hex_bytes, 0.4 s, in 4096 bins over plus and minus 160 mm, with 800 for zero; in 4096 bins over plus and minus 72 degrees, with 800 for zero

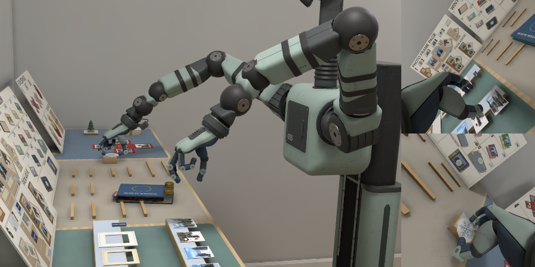R -286 447 1816, -4 100 -1, -97 -4 -22, 27, tips 13 13 90, 13 68 91, 5 37 55, -9 35 50. L -16 333 1180, -1 100 1, 98 1 21, 38, tips 13 -14 104, 19 -64 105, 5 -64 105, -8 -34 56. Base. Camera 469, 1 19 98, 100 -3 0

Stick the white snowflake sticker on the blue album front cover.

7FE8037C8800800800B7F80080080080D7E780180080080080080080080080080080080080087E800800800800800800800800800800800800800800800
